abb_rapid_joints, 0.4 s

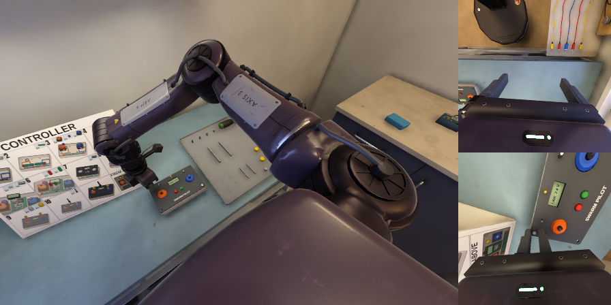R joints 97 13 -124 77 -59 14 58, 534 -77 49, 0 0 -100, -99 -14 0, 15. L joints 150 68 -139 136 -81 19 137, 338 280 232, 0 0 -100, 24 97 0, 110. Torso joints 765. Base. Head -46 52. Camera 108 -53 649, 43 -45 -78, -72 -70 0
T_ROB_R: MoveAbsJ [96.7,12.6,-123.9,76.6,-59.5,13.6,58.0], vmax, fine, tool0;
T_ROB_R: g_MoveTo 14.7;
T_ROB_L: MoveAbsJ [149.7,67.6,-139.0,136.5,-81.5,19.2,137.2], vmax, fine, tool0;
T_ROB_L: g_MoveTo 110.0;
Set_torso [764.6];
Set_base [0.0,0.0,0.0];
Set_head [-45.8,51.6];

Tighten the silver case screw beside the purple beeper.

T_ROB_R: MoveAbsJ [98.5,11.2,-127.7,77.1,-56.2,15.8,6.3], vmax, fine, tool0;
T_ROB_L: MoveAbsJ [149.3,67.6,-139.2,136.5,-81.2,18.8,137.2], vmax, fine, tool0;
Set_torso [766.6];
Set_base [0.0,-0.1,0.0];
